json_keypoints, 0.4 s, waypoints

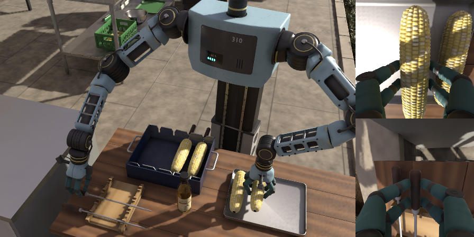R 575 -368 63, 29 -2 -96, -94 -19 -28, 11, tips 18 -12 130, 19 15 131, -19 15 131, -19 -13 131. L 249 222 56, 1 0 -100, 21 -98 0, 39, tips 19 27 130, 19 -28 130, -19 -28 131, -19 27 131. Base. Camera 1095 347 1068, -68 -37 -64, -48 88 -1
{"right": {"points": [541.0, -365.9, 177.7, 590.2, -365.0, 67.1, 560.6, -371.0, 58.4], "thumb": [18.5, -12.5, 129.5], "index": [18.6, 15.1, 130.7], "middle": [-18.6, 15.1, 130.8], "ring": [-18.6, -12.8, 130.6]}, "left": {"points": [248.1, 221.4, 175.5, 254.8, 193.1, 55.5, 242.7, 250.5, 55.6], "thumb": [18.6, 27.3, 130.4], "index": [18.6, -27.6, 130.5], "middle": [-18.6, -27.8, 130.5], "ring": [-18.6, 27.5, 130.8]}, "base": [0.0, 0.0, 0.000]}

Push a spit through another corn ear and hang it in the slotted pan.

{"right": {"points": [476.5, -370.1, 240.9, 513.1, -372.7, 126.2, 493.8, -375.5, 121.8], "thumb": [18.5, 12.1, 115.0], "index": [18.6, -25.3, 101.9], "middle": [-18.6, -25.4, 102.0], "ring": [-18.6, 27.0, 101.2]}, "left": {"points": [250.3, 177.5, 243.3, 261.1, 158.2, 123.3, 240.9, 197.4, 123.3], "thumb": [18.6, 19.9, 128.9], "index": [18.6, -14.4, 127.2], "middle": [-18.6, -14.7, 127.3], "ring": [-18.6, 14.1, 127.3]}, "base": [-0.1, -0.2, 0.000]}
